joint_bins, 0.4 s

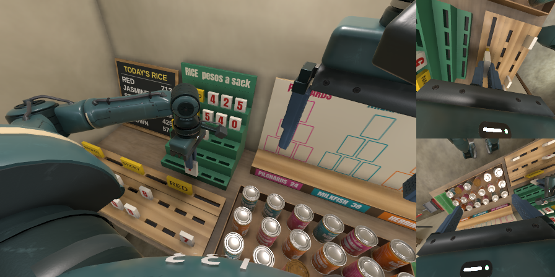R joints 123 16 -81 107 -54 97 -84, 288 3 471, 0 0 -100, 0 100 0, 110. L joints 46 66 -52 122 74 -95 149, 369 293 190, 0 0 -100, -99 -17 0, 11. Torso joints 490. Base. Head 34 43. Camera 98 47 623, 60 41 -68, 56 -83 0

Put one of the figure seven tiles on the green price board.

128 128 128 128 128 128 128 255 167 85 121 51 122 109 90 14 128 128 128 128 128 128
